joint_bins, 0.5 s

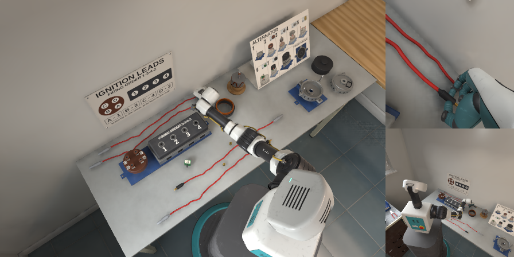R joints 31 25 52 5 -54 13, 537 -531 4, -12 -12 -98, 90 -44 -6, 1, tips 18 34 106, 19 55 108, 6 45 62, -10 43 55, -22 42 51. Torso joints 450. Base. Camera 181 207 1374, 21 -37 -90, -88 -48 -1

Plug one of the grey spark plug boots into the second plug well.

130 126 122 126 133 128 0 128 131 126 128 126 126 128 128 128 128 128 128 128 128 128 128 128 128 128
